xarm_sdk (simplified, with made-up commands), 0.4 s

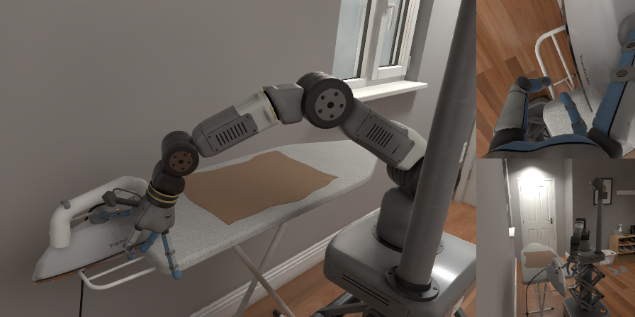R 339 477 909, 26 28 -93, 40 -90 -16, 24, tips 0 -19 123, 102 0 103, 0 19 123, -95 0 110. Camera -258 763 1361, 69 -63 -36, -66 -75 4
arm.set_servo_cartesian([339.2, 476.7, 909.0, -170.1, -20.0, 20.3])
arm.set_gripper_position(163)
arm.move_thumb(0.0, -18.8, 123.0)
arm.move_index(101.7, 0.0, 102.9)
arm.move_middle(0.0, 18.8, 122.9)
arm.move_ring(-95.2, 0.0, 109.5)

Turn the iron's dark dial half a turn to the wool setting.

arm.set_servo_cartesian([338.5, 480.5, 898.9, -170.5, -17.1, 20.4])
arm.set_gripper_position(166)
arm.move_thumb(0.0, -19.0, 123.1)
arm.move_index(75.8, 0.0, 120.8)
arm.move_middle(0.0, 19.2, 123.0)
arm.move_ring(-96.9, 0.0, 107.7)
